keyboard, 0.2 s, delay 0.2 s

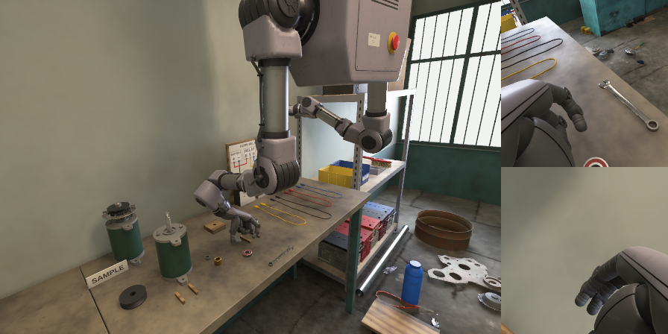R 88 128 1235, -66 65 38, -56 -76 32, 36, tips 15 22 124, 23 73 126, 5 73 125, -11 40 66, -27 38 59. L -43 500 752, 16 94 -30, -79 -6 -60, 27, tips 16 -17 109, 24 -76 110, 5 -43 74, -11 -40 66, -27 -38 59. Base. Camera 556, -2 29 96, 100 6 0

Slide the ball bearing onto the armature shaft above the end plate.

L> a1 f17 w1 x1
